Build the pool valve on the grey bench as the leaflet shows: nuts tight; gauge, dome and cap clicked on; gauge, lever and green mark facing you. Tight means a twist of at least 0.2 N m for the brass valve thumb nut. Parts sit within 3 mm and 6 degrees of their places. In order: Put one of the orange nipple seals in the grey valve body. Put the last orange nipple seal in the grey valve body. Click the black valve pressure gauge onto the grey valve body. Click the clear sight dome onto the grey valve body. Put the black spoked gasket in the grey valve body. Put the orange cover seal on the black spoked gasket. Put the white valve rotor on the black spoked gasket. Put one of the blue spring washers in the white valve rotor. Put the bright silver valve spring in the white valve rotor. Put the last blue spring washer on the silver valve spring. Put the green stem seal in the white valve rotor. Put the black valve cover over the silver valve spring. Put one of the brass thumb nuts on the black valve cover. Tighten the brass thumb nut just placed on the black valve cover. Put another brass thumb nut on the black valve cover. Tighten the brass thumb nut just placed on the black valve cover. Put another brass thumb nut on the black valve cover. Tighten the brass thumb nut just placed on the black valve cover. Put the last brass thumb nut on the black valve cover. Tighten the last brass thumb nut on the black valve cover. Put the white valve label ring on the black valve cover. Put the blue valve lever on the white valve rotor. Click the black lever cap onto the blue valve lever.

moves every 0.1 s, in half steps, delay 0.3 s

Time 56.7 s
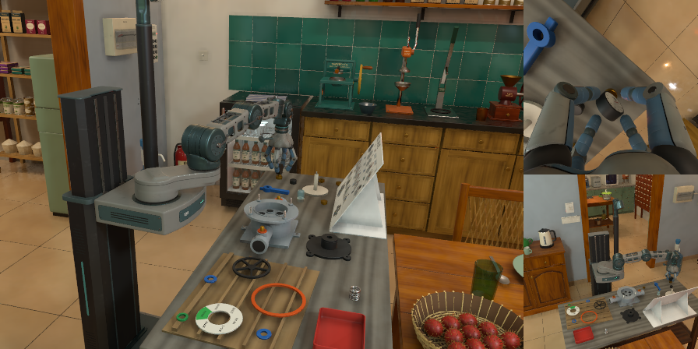C520 R528665727500600500535500594055t500464658i536500658m500537657r463500658e491595665

Rt500499500i494500500m500499500r505500500
Ri494500500r505500500
Ri494500500m500501500r505500500
Ri494500500r505500500
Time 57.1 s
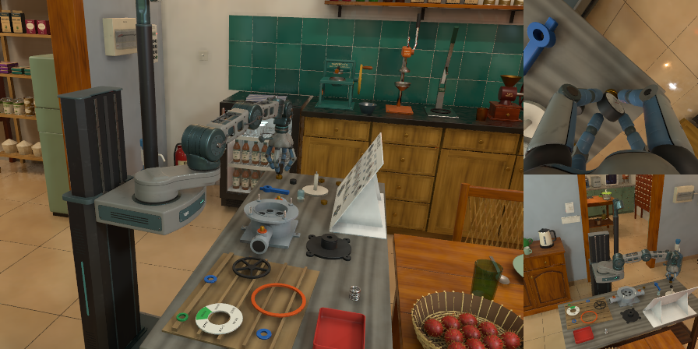C520 R528665727500600500535500594046t500468658i529500658m500533658r469500658e491595665

Ri494500500r505500500
Ri494500500r505500500
Ri494500500r505500500
Ri499500500r505500500
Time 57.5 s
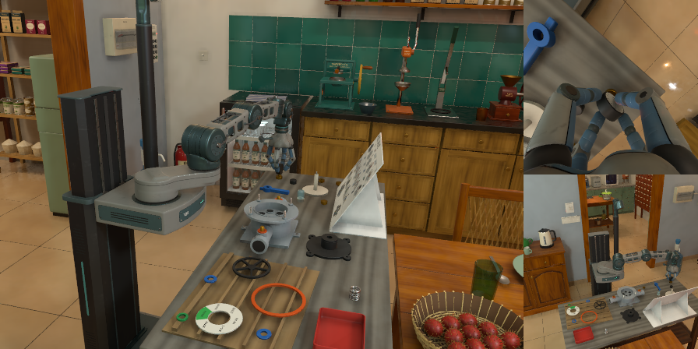C520 R528665727500600500535500594047t500466658i522500658m500533658r474500658e491595665

Ri500500499r505500500
Rt500501500i497500499m500499500r501500500
Rt500509497i485500493m500487495r512500494
Rt500517493i473500485m500475489r522500486
